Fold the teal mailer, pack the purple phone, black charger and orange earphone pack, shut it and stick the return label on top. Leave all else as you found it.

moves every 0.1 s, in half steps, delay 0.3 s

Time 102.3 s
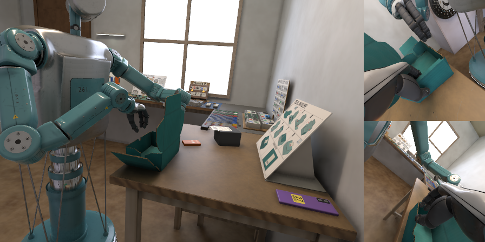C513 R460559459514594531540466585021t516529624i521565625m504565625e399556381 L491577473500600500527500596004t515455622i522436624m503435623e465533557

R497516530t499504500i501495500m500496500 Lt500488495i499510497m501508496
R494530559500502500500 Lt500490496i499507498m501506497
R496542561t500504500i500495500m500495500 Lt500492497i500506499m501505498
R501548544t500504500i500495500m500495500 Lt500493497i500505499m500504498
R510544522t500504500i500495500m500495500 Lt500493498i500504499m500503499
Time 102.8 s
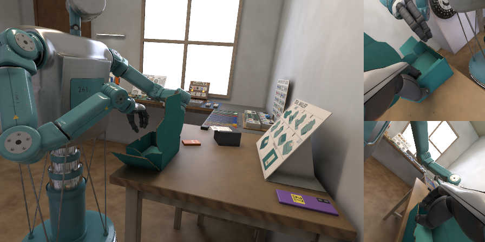C513 R460561463514594531540466585017t515531624i521562625m504563625e399558385 L491577473500600500527500596004t515455622i521436624m504436623e465533557

R517530505t500504500i500494500m500495500 Lt500493498
R522516496t500504500i500494500m500495500 Lt500494498i500503499
R523504494t500504500i500495500m500495500 Li500504499
R510490501t500504500m500496500
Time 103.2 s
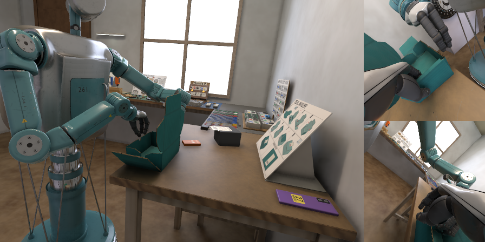C513 R461570471514594531541466585006t515535624i521556626m504557625e398560390 L491577473500600500527500596005t515456623i521436625m504435623e465533557

R497476510t500504500
R495460515t500501500i500498499 Lm500503499
R504452514t500505498i499495498m500498499
R524460510495496503500t501510496i499493497m500497498
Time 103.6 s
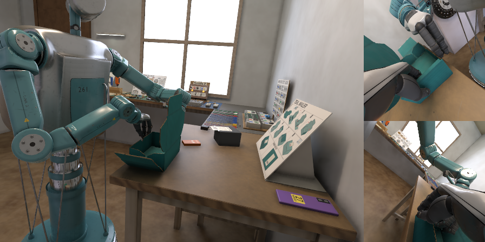C513 R464570471515594530541466585000t515540624i521552626m504551625e400559391 L491577473500600500527500596005t515456623i521435625m504435623e465533557

R542472507490490505500t501509497m500497499e571464507
R553484506488486505500t501503499i500497499m500499500e580450499
R553490504488486505500
R535494500493492504500
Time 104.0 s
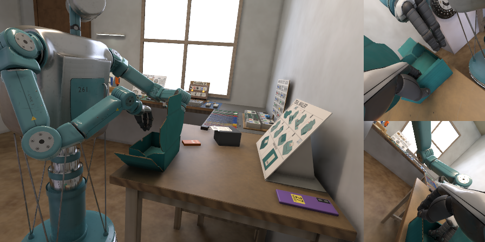C513 R468561474512595528539470587000t515542624i521550625m504549624e411555393 L491577473500600500527500596005t515456623i521435625m504435623e465533557

R512498502498496501500t500503499i500497499
Li500504499
hold
hold
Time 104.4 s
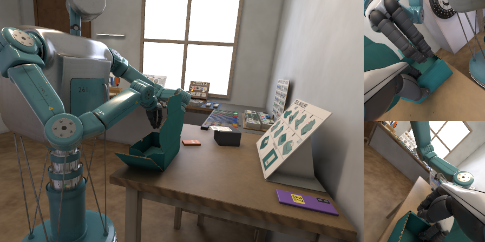C513 R475560474508597523533476591000t515541624i522551626m504549625e420548394 L491577473500600500527500596005t515456623i521435625m504435623e465533557

R501514498500498500500t501503499i499497499
R501526496500494500500
R501526496
R502520499500498500500
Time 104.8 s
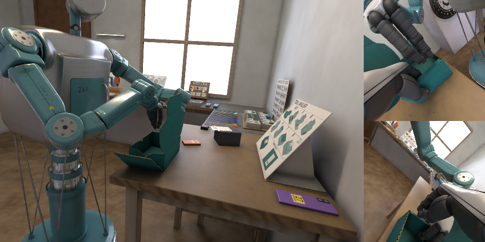C513 R475561474508597523532476591000t515541624i522551626m504549625e420549394 L491577473500600500527500596005t515456623i522435625m504435623e465533557

R500516500
R500514500
R500518500i500496499
R498524499
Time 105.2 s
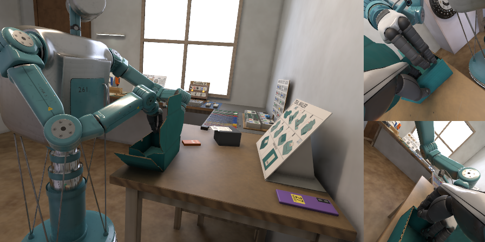C513 R475565473508597523530475592000t515541624i521550625m504549624e419550394 L491577473500600500527500596005t515456623i522435625m504435623e465533557

R499530498
R499534498
Rm500501501
Rt500503499
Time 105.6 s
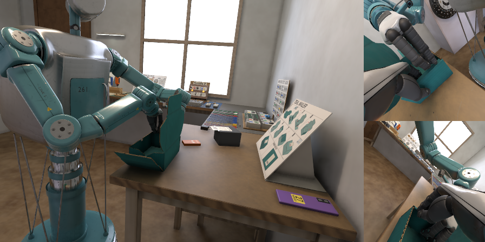C513 R476565474508596525530474592000t515540624i522549625m504548624e418550394 L491577473500600500527500596005t515456623i522435625m504435623e465533557

hold
R497534497
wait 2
R497508497 Lt502487495i500508498m500505498
R498484493 Lt504478490i499514496m501508497
R497466474498502501500 Lt503477489
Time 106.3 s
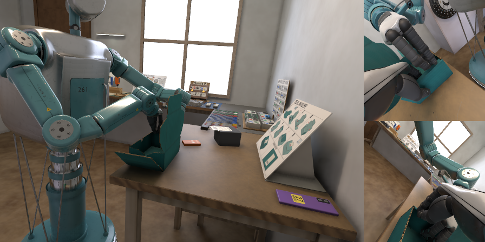C513 R476565474509596525530473592000t515539624i522549625m504547624e418550393 L491577473500600500527500596005t515456623i522435625m504435623e465533557

R496458446500504500500i500500499 Li499514495
R493468420501506498500 Li499515495m500509497
R493480406501508498500
R491486399502510501500
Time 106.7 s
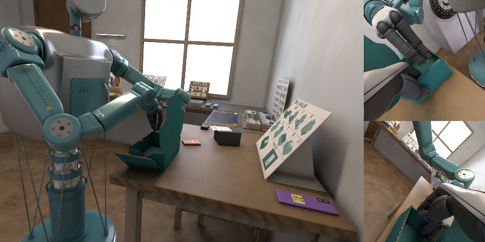C513 R475559466508597523532476591000t514540624i522549625m504549625e419548389 L491577473500600500527500596003t515454623i522436625m505436623e465533557

R491488399502508501500
R489490398502504499500
R489492398504502499500
R487492400506500500500
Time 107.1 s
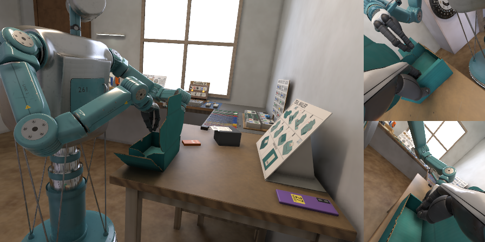C513 R473556447510597524537474589000t514539624i522548625m504549625e410546375 L491577473500600499527500596003t515455623i521436625m504436623e465533557

R487492400507496498500i500501500
R485494399507494496500
R485494397507494496500
R485496397509496497500
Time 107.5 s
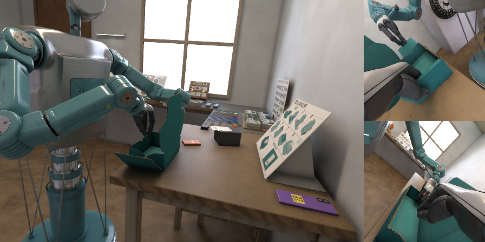C513 R470554423512595529536469588000t514539624i522548625m504549625e399543364 L491577473500600499527500596003t515455623i521436625m504436623e465533557

R487496398514496496500t500503499
R490502396523498492500i500502500
R495506394533502489500
R497510393540504485500 Lt503479490m500509496
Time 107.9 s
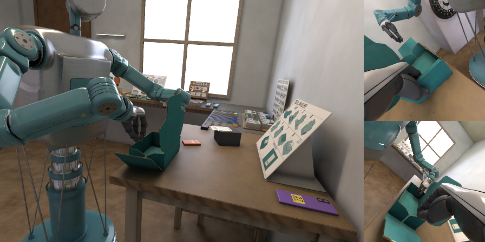C513 R467552401514591538532459586000t514539624i521548625m504549625e389539357 L491577473500600499527500596003t515455623i521436625m504436623e465533557

R499512401540504485500
R500510439526502491500
R502504480
R502500501500500500500
